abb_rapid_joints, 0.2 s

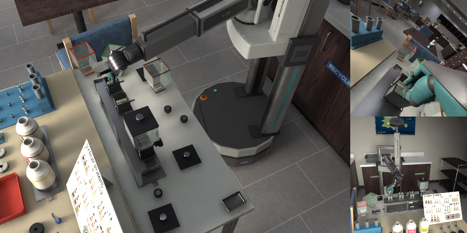R joints -26 86 243 -37 -91 101, 749 219 204, 3 1 -100, 28 -96 0, 6, tips 14 37 121, 23 58 122, 7 58 122, -8 30 74, -18 31 66. Torso joints 689. Base. Camera 617 1307 1322, -9 -59 -80, -99 16 -1
MoveAbsJ [-26.1,86.4,242.7,-36.5,-91.3,101.1], vmax, fine, tool0;
g_MoveTo 6.2;
Set_thumb [14.5,37.1,121.5];
Set_index [23.5,58.3,122.0];
Set_middle [6.6,58.2,122.5];
Set_ring [-8.3,30.2,74.2];
Set_little [-18.0,30.9,66.4];
Set_torso [689.4];
Set_base [0.0,0.0,0.0];

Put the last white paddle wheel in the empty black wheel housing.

MoveAbsJ [-26.2,87.6,241.4,-36.6,-92.3,100.4], vmax, fine, tool0;
g_MoveTo 6.9;
Set_thumb [14.7,37.6,121.5];
Set_index [23.5,58.5,122.0];
Set_middle [6.7,59.3,122.9];
Set_ring [-8.4,30.0,74.4];
Set_little [-17.5,31.1,66.8];
Set_base [-0.2,-0.2,0.0];
